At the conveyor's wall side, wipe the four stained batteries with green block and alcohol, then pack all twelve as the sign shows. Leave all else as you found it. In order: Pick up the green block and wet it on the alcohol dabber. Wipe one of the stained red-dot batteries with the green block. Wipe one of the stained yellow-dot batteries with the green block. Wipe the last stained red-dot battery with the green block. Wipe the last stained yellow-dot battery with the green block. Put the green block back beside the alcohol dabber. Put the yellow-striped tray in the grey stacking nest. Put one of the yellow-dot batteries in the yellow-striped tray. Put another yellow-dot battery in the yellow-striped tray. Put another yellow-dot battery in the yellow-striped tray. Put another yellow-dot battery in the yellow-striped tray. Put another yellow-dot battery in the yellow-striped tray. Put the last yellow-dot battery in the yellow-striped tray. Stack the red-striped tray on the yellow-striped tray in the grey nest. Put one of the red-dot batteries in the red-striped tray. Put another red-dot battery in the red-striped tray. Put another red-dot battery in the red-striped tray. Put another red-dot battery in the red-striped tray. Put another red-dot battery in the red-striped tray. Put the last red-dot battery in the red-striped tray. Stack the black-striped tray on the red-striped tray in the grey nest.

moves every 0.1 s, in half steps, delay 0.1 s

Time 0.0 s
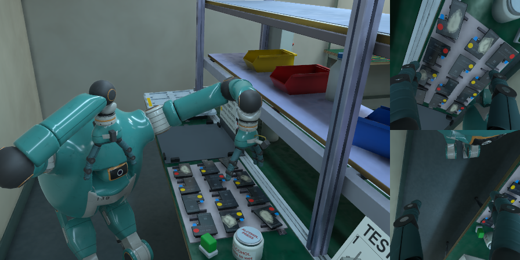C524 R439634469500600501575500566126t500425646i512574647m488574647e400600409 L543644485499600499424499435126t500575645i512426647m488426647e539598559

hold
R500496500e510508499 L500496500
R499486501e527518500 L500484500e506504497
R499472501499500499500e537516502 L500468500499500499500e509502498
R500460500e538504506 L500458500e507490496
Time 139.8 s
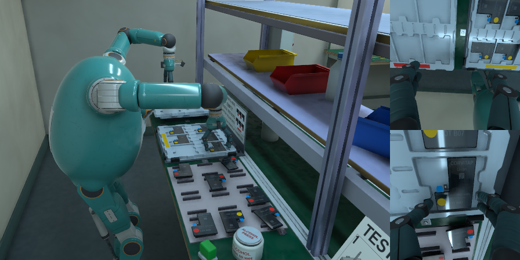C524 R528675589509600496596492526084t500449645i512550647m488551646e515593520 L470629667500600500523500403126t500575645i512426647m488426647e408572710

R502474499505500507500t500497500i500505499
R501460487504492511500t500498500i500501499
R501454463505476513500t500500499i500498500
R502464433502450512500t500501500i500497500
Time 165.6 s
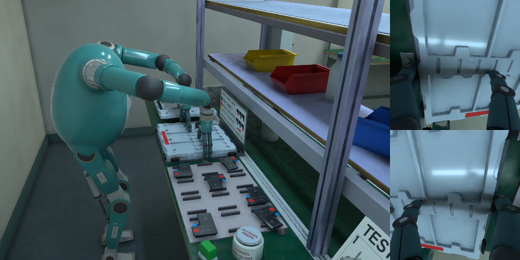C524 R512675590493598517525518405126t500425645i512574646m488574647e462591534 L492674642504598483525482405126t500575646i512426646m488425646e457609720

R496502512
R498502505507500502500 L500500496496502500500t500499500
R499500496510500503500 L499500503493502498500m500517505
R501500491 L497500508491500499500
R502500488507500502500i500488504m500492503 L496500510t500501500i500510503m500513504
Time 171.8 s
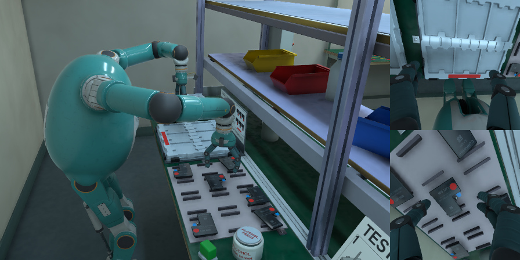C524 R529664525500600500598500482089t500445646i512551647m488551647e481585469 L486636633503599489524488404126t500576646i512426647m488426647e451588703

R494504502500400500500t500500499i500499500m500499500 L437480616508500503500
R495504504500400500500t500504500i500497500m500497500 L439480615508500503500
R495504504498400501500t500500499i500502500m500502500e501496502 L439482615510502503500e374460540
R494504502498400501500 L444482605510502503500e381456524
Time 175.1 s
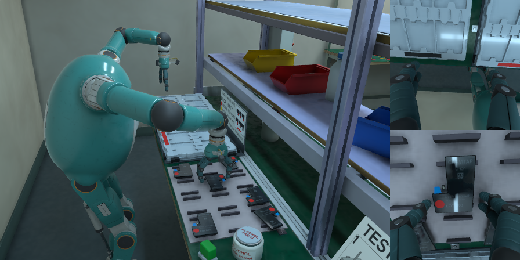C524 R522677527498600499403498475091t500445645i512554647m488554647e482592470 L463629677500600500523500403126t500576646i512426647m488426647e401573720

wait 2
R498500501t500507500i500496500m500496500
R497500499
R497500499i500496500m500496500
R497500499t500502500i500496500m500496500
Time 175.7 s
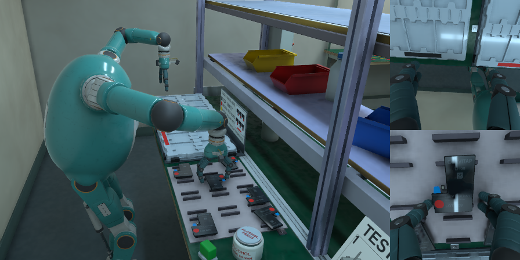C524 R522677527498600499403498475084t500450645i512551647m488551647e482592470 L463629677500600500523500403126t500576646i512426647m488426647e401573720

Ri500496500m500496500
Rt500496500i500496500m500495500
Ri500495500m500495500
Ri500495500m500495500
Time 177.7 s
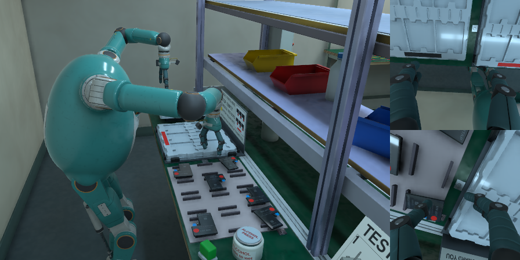C524 R520666571498600501443498582069t500447645i512524647m488543647e500594498 L463629677500600500523500403126t500576646i512426647m488426647e401573720

R496500617502598499500i500494500e523506605
R496500617502596499500i500494500
R498498617502596499500i500494500
R496498617502596499500i500494500
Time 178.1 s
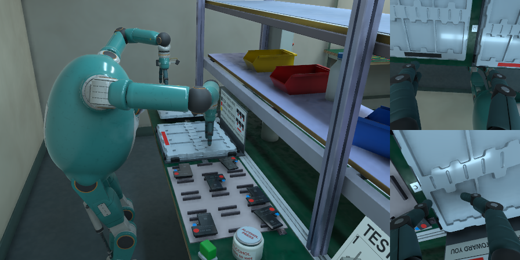C524 R518666596500600502510498599066t500447645i512517647m488543647e506596521 L463629677500600500523500403126t500576646i512426647m488426647e401573720

R496500617502596499500i500494500
R496500617501596497500i500494500e479502617
R498500617501594497500i500494500e469500621
R497498610503590497500i500494500e458500619
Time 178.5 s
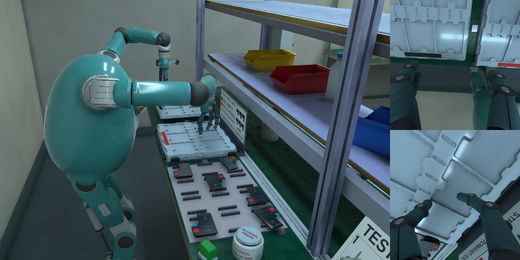C524 R517666621501600501573499568062t500447645i512511647m488543647e503598546 L463629677500600500523500403126t500576646i512426647m488426647e401573720

R497506582499568492500t500506500i500498499m500498500e459502595
R498508550494540485500t500510500i500497498m500495500e466498567
R499516520492518486500t500508500i500498500e478504538
R500506506495506487500t500506500m500495500
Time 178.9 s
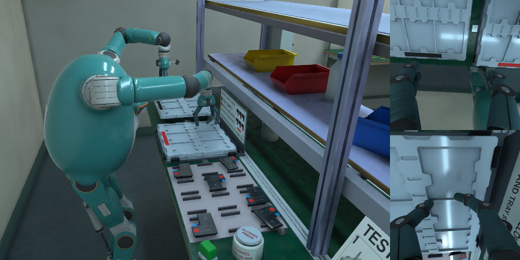C524 R516667639506600497597495525055t500452645i512506646m488542647e495599568 L463629678500600500523500403126t500576646i512426647m488426647e401573720

Rt500505500m500495500
Rt500505500i500499500m500495500
R502500499t500505500m500495500
Rt500505500m500495500
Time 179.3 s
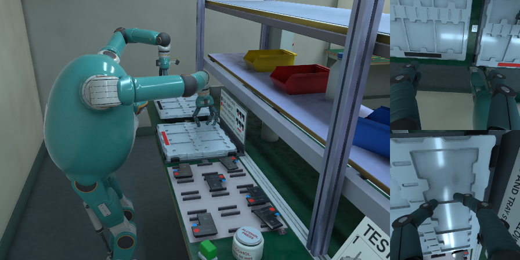C524 R516668640512599495597490523044t500459645i512505647m488536647e493598570 L463629677500600500523500403126t500576646i512426647m488426647e401573720

Rt500505500m500495500
Rt500505500m500495500
Rt500505500m500494500
Rt500505500m500494500
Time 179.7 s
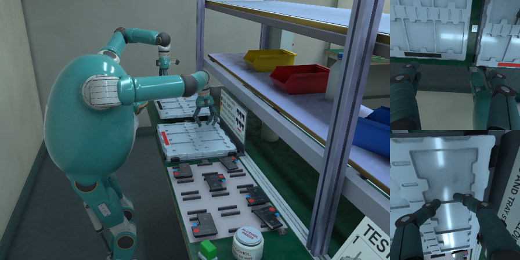C524 R516668640512599495597490523036t500465645i512504647m488531647e493598570 L463629677500600500523500403126t500576646i512426647m488426647e401573720

Rt500505500m500494500
Rt500505500m500494500
Rt500499500i500521500m500505500
Rt500490500i500528500m500515500
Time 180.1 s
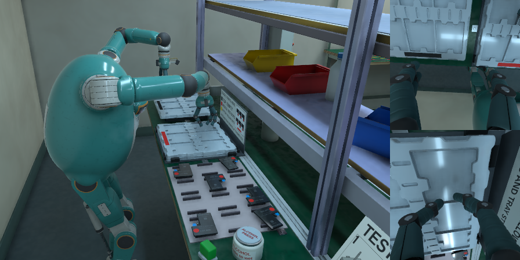C524 R516668640512599495597490523027t500470646i512504647m488524647e493598570 L463629677500600500523500403126t500576646i512426647m488426647e401573720

Rt500481500i500534501m500524500
Rt500480500i500533500m500523500
Ri500523499
hold
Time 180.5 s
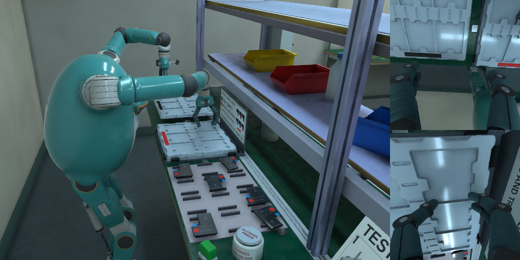C524 R516668640512599495597490523068t500455646i512537648m488544647e493598570 L463629677500600500523500403126t500576646i512426647m488426647e401573720

Rt500497500i500506499
hold
hold
hold
R502496499502500506500
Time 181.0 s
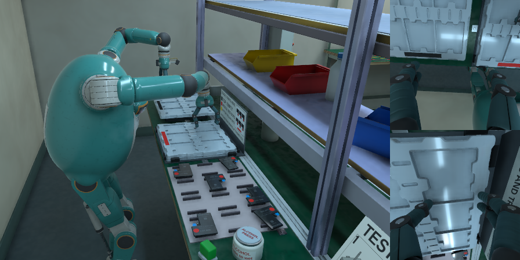C524 R516668640512599495597490523086t500448646i512551647m488551647e493598570 L463629677500600500523500403126t500576646i512426647m488426647e401573720

R502492495504496511500
R503490480506484515500
R501490459506466517500
R504494421502438512500
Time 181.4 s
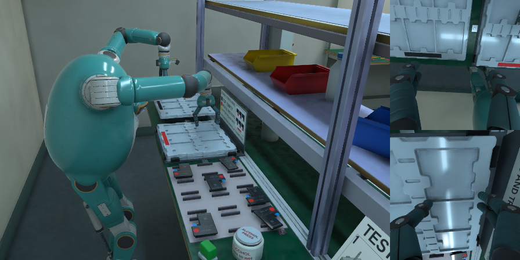C524 R516667638505600498596496528086t500448646i512551647m488551647e495599567 L463629677500600500523500403126t500576646i512426647m488426647e401573720

R506498388500412504500
R507500373498402501500e538490370
R505500374498400501500e524486373
R505502374496398501500e513488377
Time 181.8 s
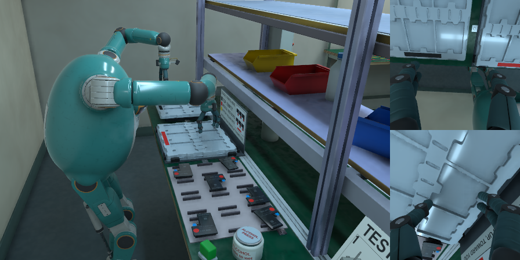C524 R518666617501600501566499575086t500448646i512551647m488551647e504598543 L463629677500600500523500403126t500576646i512426647m488426647e401573720

R505502374497398503500e503490379
R505502374499398503500
R506500376498398501500
R506500376498398501500
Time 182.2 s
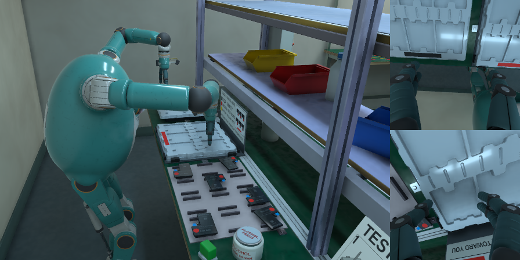C524 R519666590500600501496499600086t500448646i512551647m488551647e505596516 L463629677500600500523500403126t500576646i512426647m488426647e401573720

R506500376498398501500
R506500376498398501500e460478395
R506500376498398501500e452474403
R505500378498400501500
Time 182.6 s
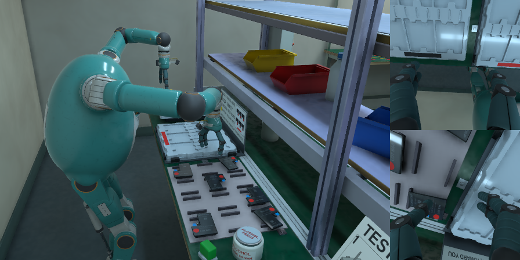C524 R521666563501600501429500570086t500448646i512551647m488551647e498592492 L463629677500600500523500403126t500576646i512426647m488426647e401573720

R506498382498404501500
R504502387498408501500
R506500399498416501500
R504508428498440501500
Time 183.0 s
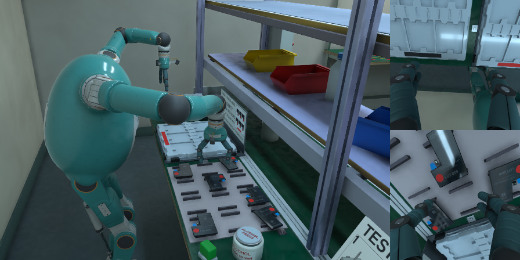C524 R522666537500600501400500507086t500448646i512551647m488551647e486588474 L463629677500600500523500403126t500576646i512426647m488426647e401573720

R502516461498466501500
R501514485500486500500
R501506497500496500500
hold
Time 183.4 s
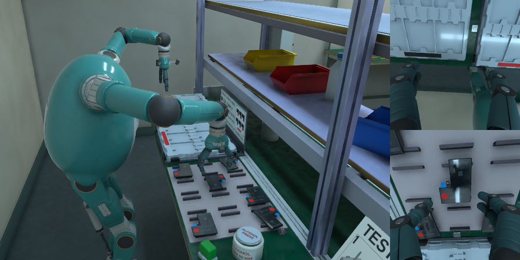C524 R523668527500600500403500477086t500448646i512551647m488551647e480587468 L463629677500600500523500403126t500576646i512426647m488426647e401573720

R500500500
hold
hold
R498514501498498501500t500497500i500503500m500502500
R494526500499496503500
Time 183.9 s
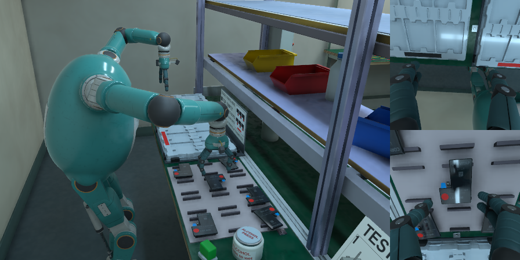C524 R523668527500600500403500477086t500448646i512551647m488551647e480587468 L463629677500600500523500403126t500576646i512426647m488426647e401573720

R494532500499498503500
R500528500
R500526500
R500524500
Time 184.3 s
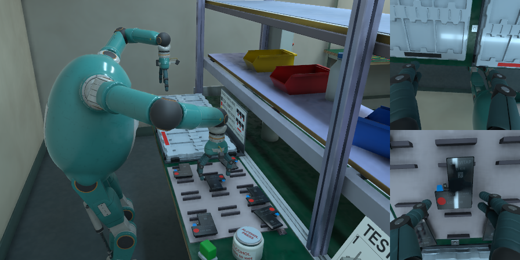C524 R522675527499600499403498475091t500445646i512553647m488553647e482590469 L463629677500600500523500403126t500576646i512426647m488426647e401573720

R500514500500498500500
R500504500e503494503
hold
hold
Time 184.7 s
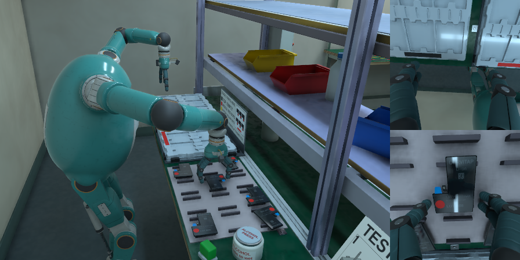C524 R522677527498600499403498475091t500445646i512554647m488553647e482591470 L463629677500600500523500403126t500576646i512426647m488426647e401573720

hold
R497500499t500507500i500496500m500497500
hold
R497500499i500495500
R497500499t500502500i500495500m500496500
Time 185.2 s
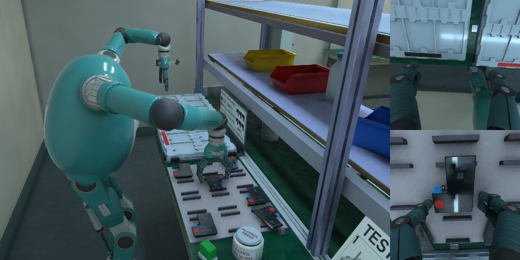C524 R522677527499600499403498475084t500450646i512551647m488551647e482591469 L463629677500600500523500403126t500576646i512426647m488426647e401573720

Ri500495500
Ri500495500m500496500
Rt500502500i500495500m500496500
Rt500503500i500495500m500496500
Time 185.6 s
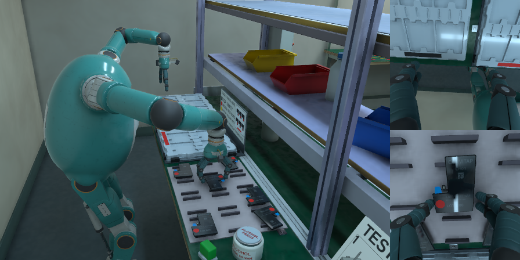C524 R521677527499600499403498475078t500451646i512546647m488548647e482591469 L463629677500600500523500403126t500576646i512426647m488426647e401573720

Rt500503500i500495500m500496500
Rt500498500i500495500m500496500
Ri500501500m500496500
Ri500501500m500495500
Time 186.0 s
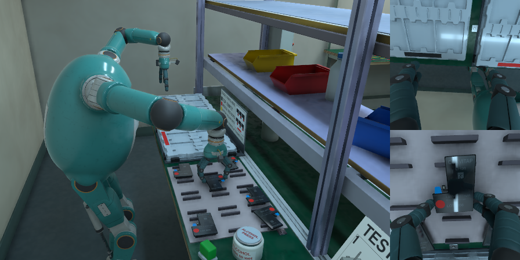C524 R521677527498600499403498475073t500452646i512542647m488543647e482591469 L463629677500600500523500403126t500576646i512426647m488426647e401573720

hold
Rt500504500i500497500m500498500
Rt500508499i500494499m500496499
Rt500511499i500492499m500494499
R500498500m500493499
R500484500t500510500i500491500m500491499
R501468502
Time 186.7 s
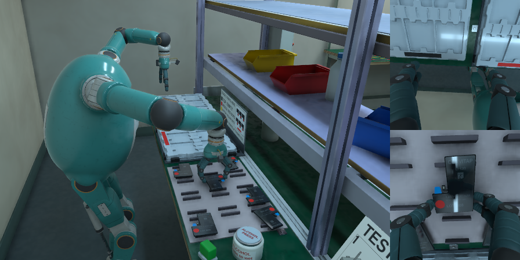C524 R521677527498600499403498475071t500453645i512541646m488541647e482590469 L463629677500600500523500403126t500576646i512426647m488426647e401573720

R500454504
R498450511500506500500i500492499
R498462533500528500500
R498478561501552502500
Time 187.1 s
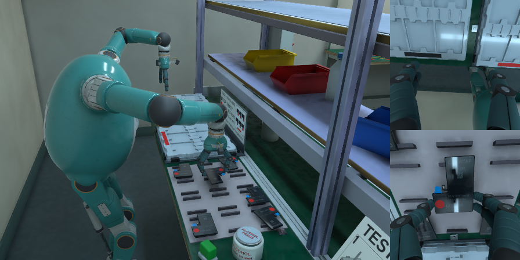C524 R521669528499600499403499476070t500453645i512541647m488541646e481587469 L463629677500600500523500403126t500576646i512426647m488426647e401573720

R498492591501574502500
R499496610500588500500e557516570
R496500617500594500500e559516580
R496500617500596500500e554516584
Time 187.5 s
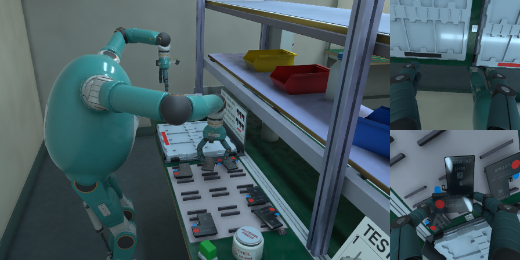C524 R521666545498600500403498526070t500453645i512541647m488541646e490589479 L463629677500600500523500403126t500576646i512426647m488426647e401573720

R495502615500596500500
R498498617501596497500
R496500617502596499500
R496500617502596499500
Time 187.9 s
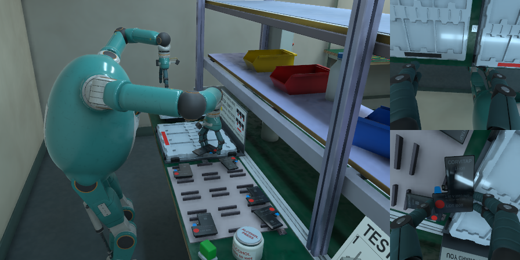C524 R520666570498600501443498582070t500453645i512541647m488541646e501593498 L463629677500600500523500403126t500576646i512426647m488426647e401573720

R496498617500596500500e522508607
R496500617502596499500e514504610
R498498617502596499500
R496500617502596499500
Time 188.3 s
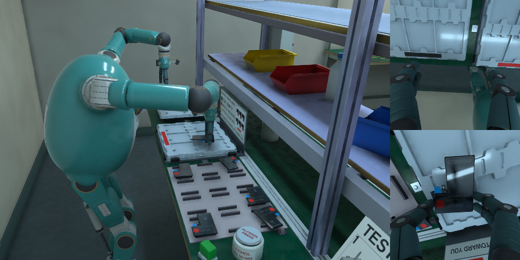C524 R518666596499600502510498599070t500453645i512541647m488541646e506596521 L463629677500600500523500403126t500576646i512426647m488426647e401573720

R496498617501596497500
R496498617501596497500
R496498617502596499500
R498500612501590497500e458500619
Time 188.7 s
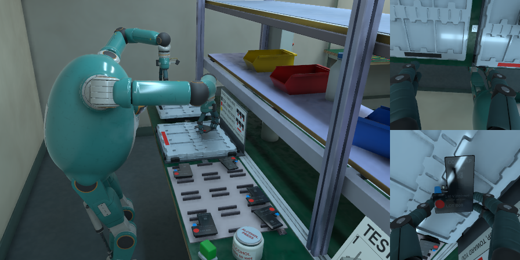C524 R517666621501600501573499569070t500453645i512541647m488541646e503598546 L463629677500600500523500403126t500576646i512426647m488426647e401573720

R497506582498566490500e459496595
R499510548494540485500e467498564
R502510521494518485500
R500508506495506487500
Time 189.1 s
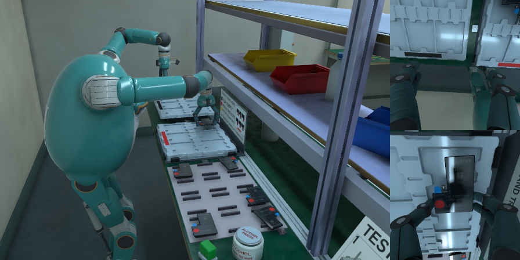C524 R516667639506600497597495525070t500453645i512541647m488541646e495598568 L463629678500600500523500403126t500576646i512426647m488426647e401573720

R500504500
hold
hold
hold
